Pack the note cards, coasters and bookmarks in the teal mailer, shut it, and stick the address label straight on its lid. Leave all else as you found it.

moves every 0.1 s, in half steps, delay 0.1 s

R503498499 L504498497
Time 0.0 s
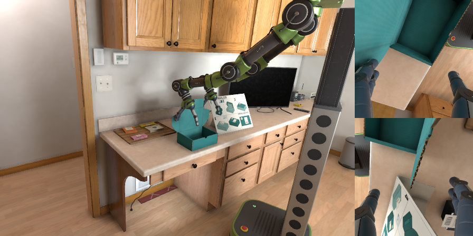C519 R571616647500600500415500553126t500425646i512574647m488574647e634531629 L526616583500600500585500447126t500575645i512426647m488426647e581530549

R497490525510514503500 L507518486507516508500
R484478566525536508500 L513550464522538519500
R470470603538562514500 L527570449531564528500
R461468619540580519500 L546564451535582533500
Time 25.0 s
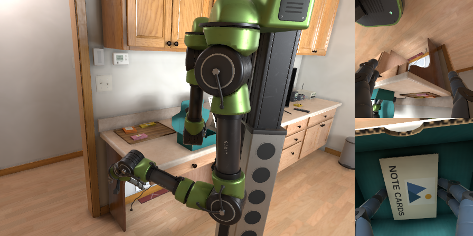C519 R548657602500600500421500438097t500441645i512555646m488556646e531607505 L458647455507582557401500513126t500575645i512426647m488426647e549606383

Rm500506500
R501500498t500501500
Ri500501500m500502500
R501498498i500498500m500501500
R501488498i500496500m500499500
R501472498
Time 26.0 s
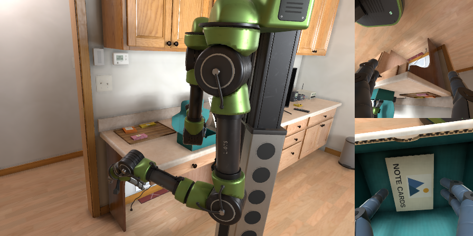C519 R548648602500600500421500438098t500442645i512557646m488558646e531607507 L458647455507582557401500513126t500575645i512426647m488426647e549606383

R481372480512498499500
R459364465523494498500
R429372446530494497500
R403384433530494497500
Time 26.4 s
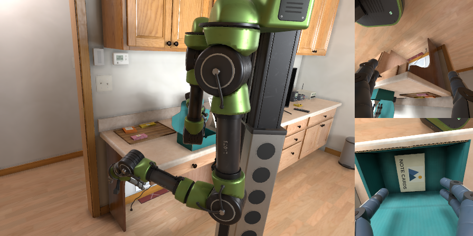C519 R544627599501600508422506437098t500442645i512557646m488557646e531607503 L458647455507582557401500513126t500575645i512426647m488426647e549606383

R384400431528494498500
R371414436527494500500
R358432445524494501500
R348446456521496501500
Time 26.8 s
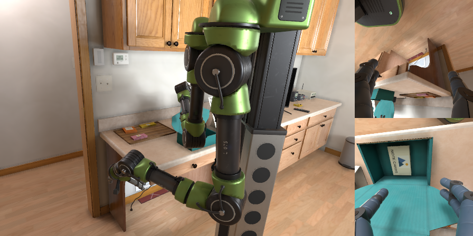C519 R525610589503597525425518437098t500442645i512557646m488557646e532607496 L458647455507582557401500513126t500575645i512426647m488426647e549606383

R340460472519496502500
R336470485517498502500
R332484499514498502500
R332492512512498503500
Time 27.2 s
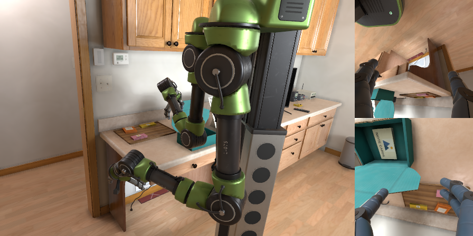C519 R500603585503593536426526438098t500442645i512557646m488557646e528607503 L458647455507582557401500513126t500575645i512426647m488426647e549606383

R333502528509498504500
R337510544509500504500
R343518558506500505500
R349522569504502506500
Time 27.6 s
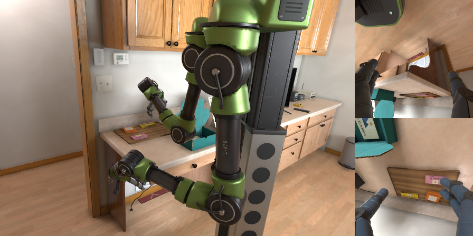C519 R472604591501591541425528440098t500442645i512557646m488557646e513604513 L458647455507582557401500512126t500575645i512426647m488426647e549606383

R355526581499502506500
R361526591497502507500
R367526600494504508500
R376522609490506511500
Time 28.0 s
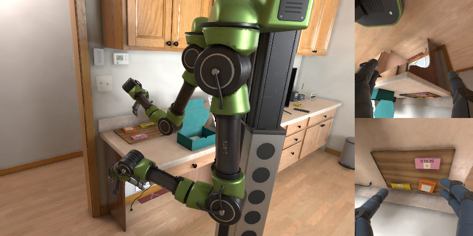C519 R448608604500591540424526441098t500442645i512557646m488557646e496596526 L458647455507582557401500512126t500575645i512426647m488426647e549606383

R383512619485510513500
R393496626480512515500
R414464623470518517500
R436436614462522519500
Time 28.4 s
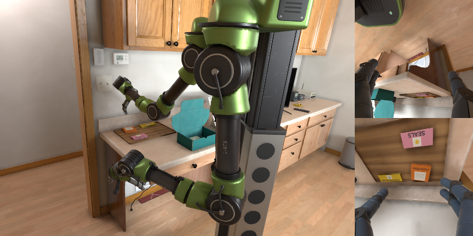C519 R429611624496595532419516444098t500442645i512557646m488557646e479577544 L458647455507582557401500512126t500575645i512426647m488426647e549606383

R465434583468518516500
R486454547
R499478515493504505500
hold
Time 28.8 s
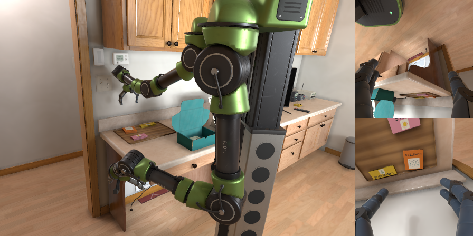C519 R422602636492598517413501450098t500442645i512557646m488557646e473558558 L458647455507582557401500513126t500575645i512426647m488426647e550606383

hold
hold
R503500499 L501502498
R503508499e499506502 L503510499e497512501
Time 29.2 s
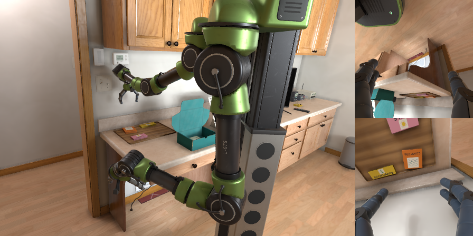C519 R422602636491598517413500450098t500442645i512557646m488557646e473558558 L458647455507582557401500513126t500575645i512426647m488426647e549606383

R503522499e499522502 L501524498e497526501
R504540497e499538502 L503540499e497542501
R504554497e499548502 L501556498e499550502
R502562496e500552500 L501562498e500552500
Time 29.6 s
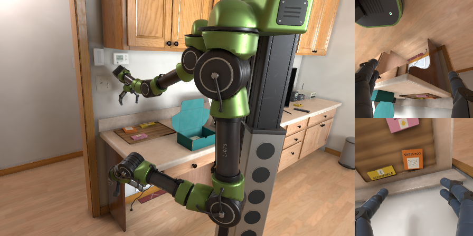C519 R422606637491598517413500450098t500442645i512557646m488557646e473564558 L458652455507582557401500513126t500575645i512426647m488426647e549611383

R501558498e499550502 L501560498e500552500
R503554499e499550502 L504556497e500552500
R503550499e499550502 L504552497e500554500
R504550497e499552502 L503552499e497554501
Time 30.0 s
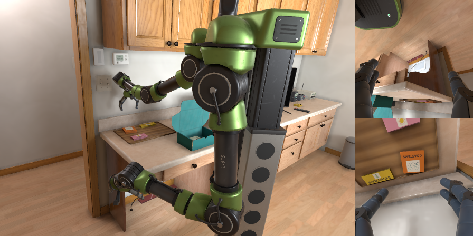C519 R422617637491598517413500450098t500442645i512557646m488557646e473572558 L458662455507582557401500513126t500575645i512426647m488426647e550620383

R504550497e499550502 L501550498e497554501
R501548498e499548502 L501550498e497554501
R501548498e499550502 L501550498e497554501
R501548498e499550502 L503552499e497556501
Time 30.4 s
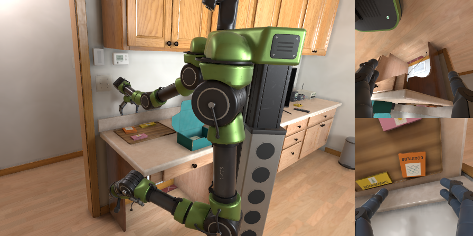C519 R422625637491598517413500450098t500442645i512557646m488557646e473581558 L458670455507582557401500513126t500575645i512426647m488426647e550629383

R504550497e499552502 L503552499e497556501
R504546497e499550502 L503546499e497556501
R504534497e499544502 L501534498e497550501
L501520498
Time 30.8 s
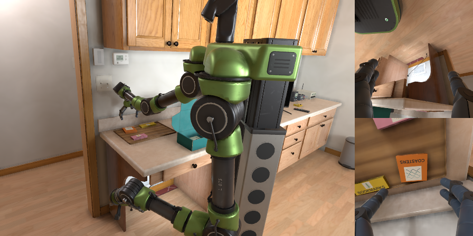C519 R422633637491598517413500450098t500442645i512557646m488557646e473588558 L458678455507582557401500513126t500575645i512426647m488426647e550635383

hold
hold
hold
hold
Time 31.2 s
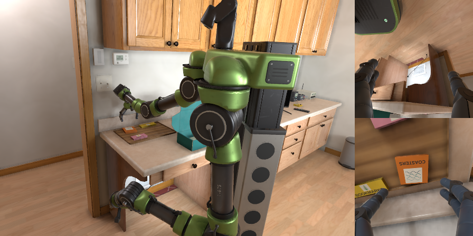C519 R422635636491598517413500450098t500442645i512557646m488557646e473592558 L458680455507582557401500513126t500575645i512426647m488426647e549639383

R503482499t500496500i500504500m500504500
R504468502499502502500t500494500i500506500m500506500
R504482502
R504510500
R504522497
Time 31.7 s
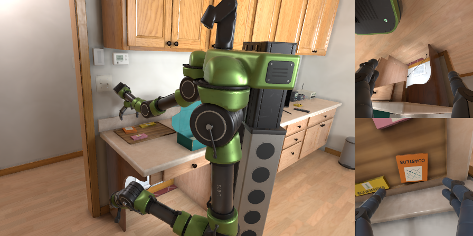C519 R422632637490598517413500451108t500437645i512562646m488562647e473591558 L458680455507582557401500513126t500575645i512426647m488426647e549639383

Rt500499500
hold
hold
hold
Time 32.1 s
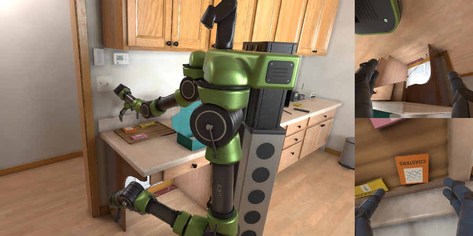C519 R422635637490598516413500451110t500436645i512562646m488563647e473591558 L458681455507582557401500513126t500575645i512426647m488426647e549639383

R503544499
R503588499500498500500
R504610497
R504596497
R504570497
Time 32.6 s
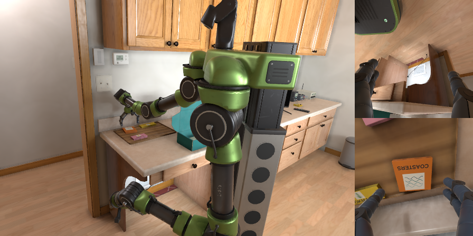C519 R422648637491598516413500450110t500436645i512562646m488563647e473593558 L458681455507582557401500513126t500575645i512426647m488426647e549639383

R504550497
R503530499
hold
R501502498
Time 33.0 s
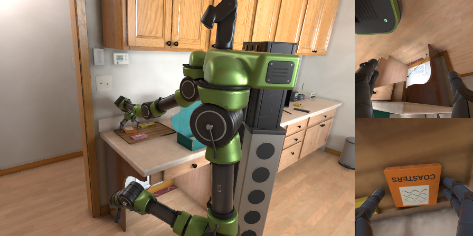C519 R423657637490598516413500450110t500436645i512563646m488563647e473592558 L458680455507582557401500513126t500575645i512426647m488426647e549639383

hold
hold
R502500496501500498500t500506500i500494500m500495500
hold
Rt500506500i500494500m500495500
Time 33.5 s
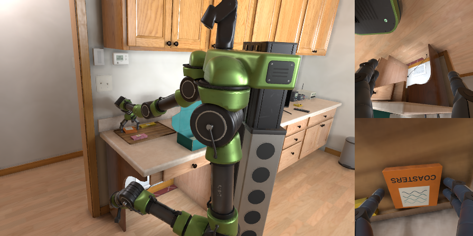C519 R422657637490598516413499450106t500439645i512562646m488561647e473592558 L458681455507582557401500513126t500575645i512426647m488426647e549639383

Rt500506500i500493501m500495500
Rt500506500i500492501m500495500
Rt500506500i500492501m500495500
Rt500506500m500495500
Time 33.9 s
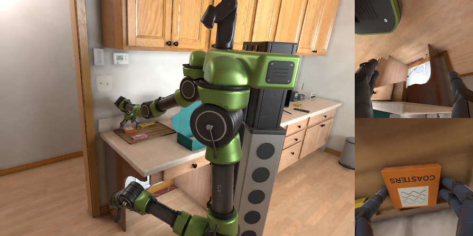C519 R422657637490598516413499450094t500446645i512559646m488555646e473592558 L458681455507582557401500512126t500575645i512426647m488426647e549639383

Rt500506500i500492501m500494500
Rt500501500m500499500
hold
Ri500492501
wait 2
Rt500504500i500496501m500497500
Rt500511500i500491501m500491500
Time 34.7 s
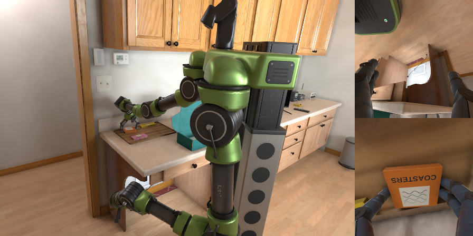C519 R422657637490598516413499450089t500448645i512556646m488553646e473592558 L458681455507582557401500513126t500575645i512426647m488426647e549639383

Rt500518499i500485501m500486500
Rt500519499i500482501m500483500
Rt500519499i500481501m500480500
R505496498t500519499
R505490498
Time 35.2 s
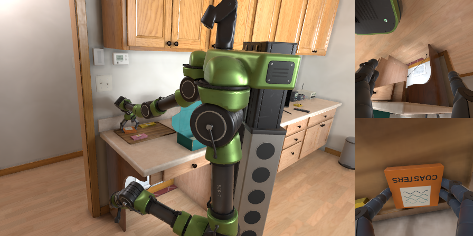C519 R422657637490598516413499450085t500452645i512554646m488553646e473592558 L458681455507582557401500513126t500575645i512426647m488426647e549639383

R505476498m500480500
R503454499
R516446485504500495500
R542452458507498490500
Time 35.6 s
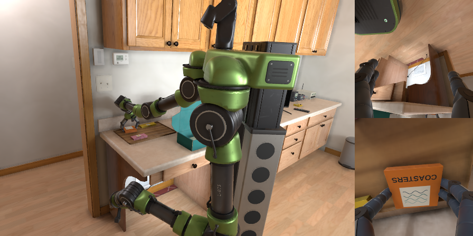C519 R423653637491598516413500450084t500451645i512553646m488552646e474594557 L458681455507582557401500513126t500575645i512426647m488426647e549639383

R570468429510496483500
R593474407514494480500
R607476392518490480500
R616480383521488479500
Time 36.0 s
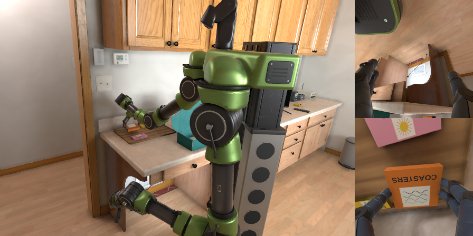C519 R433647626498597523415511448084t500451645i512553646m488552646e483614544 L458681455507582557401500513126t500575645i512426647m488426647e549639383

R622482381519486478500 L503498499
R623488382516484477500
R623492382511484477500
R624494385509482476500
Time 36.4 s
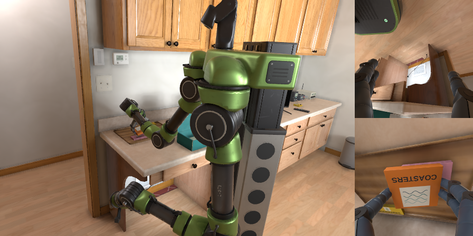C519 R453644607507594533422526443084t500451645i512553646m488552646e499631526 L458680455507582557401500513126t500575645i512426647m488426647e549639383

R624494385506482474500
R627494388501484474500
R630494392498484472500i500484500
R634492400492486474500
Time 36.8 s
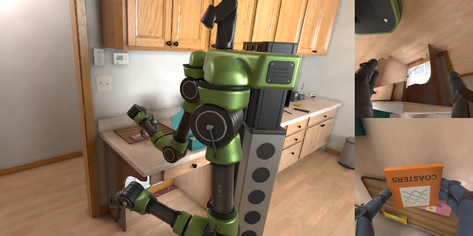C519 R473644589516591537432537437084t500451645i512553646m488552646e517639510 L458680455507582557401500513126t500575645i512426647m488426647e549639383

R638488411490490475500
R646478432487498481500
R650468457485506486500
R648452496482516496500
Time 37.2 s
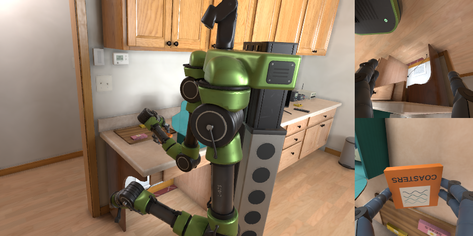C519 R495641575525591533440542431084t500451645i512553646m488552646e532640498 L458680455507582557401500513126t500575645i512426647m488426647e549639383

R642442533481522507500
R633440569482526518500
R629446591486526529500
R631460601491518538500
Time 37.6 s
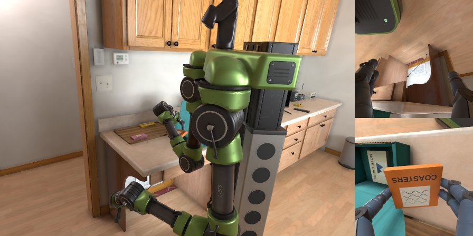C519 R518633580523595520431531435084t500451645i512553646m488552646e528640504 L458680455507582557401500513126t500575645i512426647m488426647e549639383

R638474602494510544500
R644494598497502547500
R639506589500500547500
R603510563501500534500
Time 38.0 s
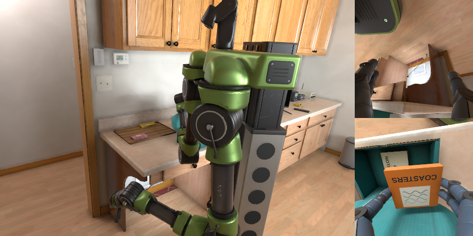C519 R539630596500599514422509438084t500451645i512553646m488552646e531638519 L458680455507582557401500513126t500575645i512426647m488426647e549639383

hold
R523500511
hold
R503498499
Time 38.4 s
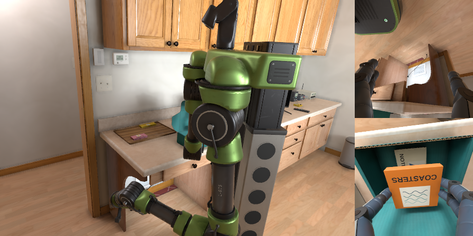C519 R549631602488598515421500438084t500451645i512553646m488552646e534637522 L458680455507582557401500513126t500575645i512426647m488426647e549639383

hold
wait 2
R500500500
hold
hold
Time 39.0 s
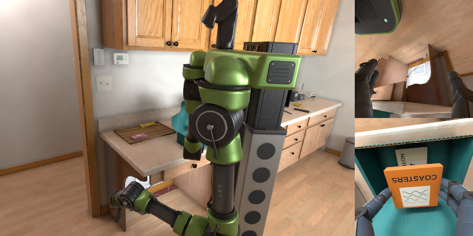C519 R549631602488598515421500438084t500451645i512553646m488552646e534637522 L458680455507582557401500513126t500575645i512426647m488426647e549639383

hold
R500534496
R499568493
R499596493
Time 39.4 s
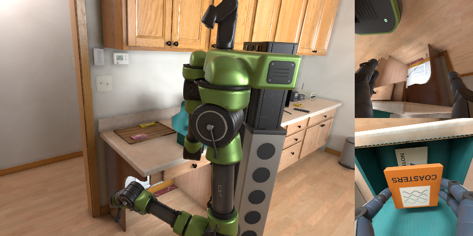C519 R549634602488598515421500438084t500451645i512553646m488552646e533638519 L458680455507582557401500513126t500575645i512426647m488426647e549639383

R500600496500500500500
R501584498
R501562498
R501536498
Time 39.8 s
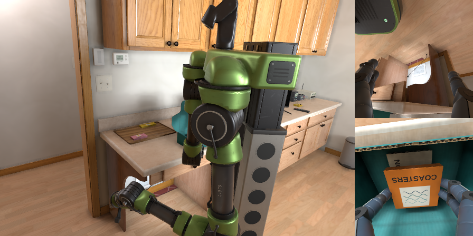C519 R548650602488598515421500438084t500451645i512553646m488552646e532640509 L458680455507582557401500513126t500575645i512426647m488426647e549639383

hold
hold
hold
Rt500515499i500488500m500485500
R501500498t500505500i500496500m500495500
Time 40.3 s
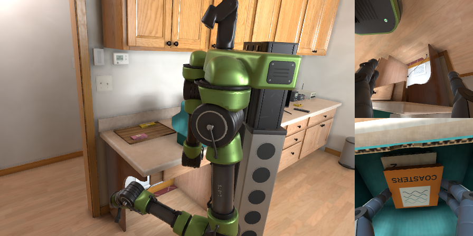C519 R548653602488598515421500438085t500451645i512553646m488552646e532640508 L458680455507582557401500513126t500575645i512426647m488426647e549639383

Rt500499500i500501500m500501500
Rt500498500i500502500m500502500
Rt500497500i500503500m500503500
Rt500496500i500504500m500504500
Rt500491500i500506500m500506500
Rt500493500i500502500m500502500
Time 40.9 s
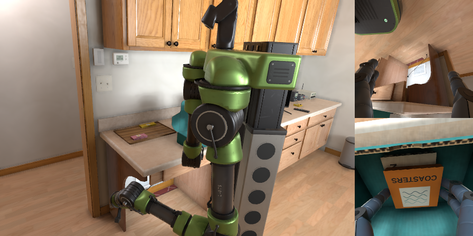C519 R548653602488598515421500438093t500446645i512557646m488557646e532640508 L458680455507582557401500513126t500575645i512426647m488426647e549639383

Rt500496500
Ri500498500
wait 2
R501496498
R501486498
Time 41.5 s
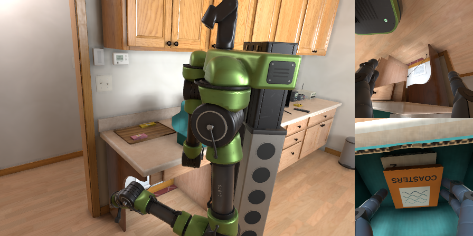C519 R548653602488598515421500438100t500441645i512558646m488558646e532640508 L458680455507582557401500513126t500575645i512426647m488426647e549639383

R501472498
R501450498
R503430499
R503416499
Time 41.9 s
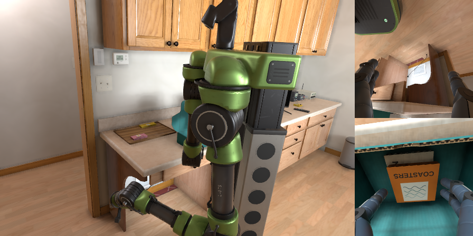C519 R548646602489598515421500438100t500441645i512558646m488558646e533640511 L458680455507582557401500513126t500575645i512426647m488426647e549639383

R506408501502504501500
R523392511515528501500
R543374521533556500500
R559362529548576501500
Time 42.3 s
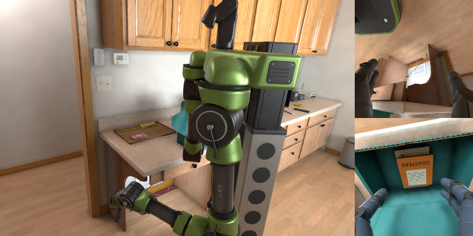C519 R551629604491597524414504449100t500441645i512558646m488558646e534638522 L458680455507582557401500513126t500575645i512426647m488426647e549639383

R567356532556582505500
R568356535560580509500
R564354537565574513500
R553356541570566520500
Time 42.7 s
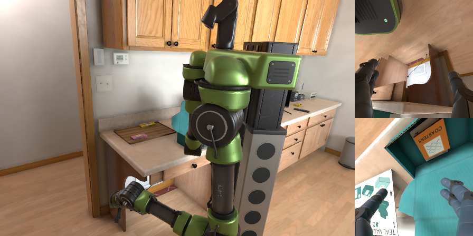C519 R562606610505583555401510495100t500441645i512558646m488558646e536634533 L458680455507582557401500513126t500575645i512426647m488426647e549639383

R538356550576558527500
R506368565577548537500
R474384583578538544500
R438410597574532549500
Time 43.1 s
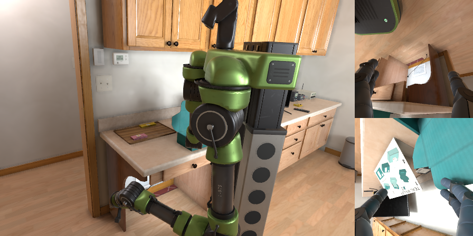C519 R566583621513555583404486525100t500441645i512558646m488558646e537628545 L458680455507582557401500513126t500575645i512426647m488426647e549639383

R412434604566528552500
R392460605559526557500
R381480605554526564500
R375504598548530570500
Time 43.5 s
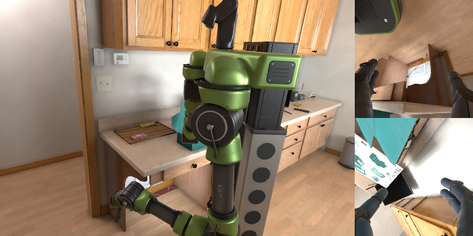C519 R550574639515527595419449528100t500441645i512558646m488558646e529625550 L458680455507582557401500513126t500575645i512426647m488426647e549639383

R373526588544532574500
R374542577540536579500
R375552566534538581500
R377560556529542583500
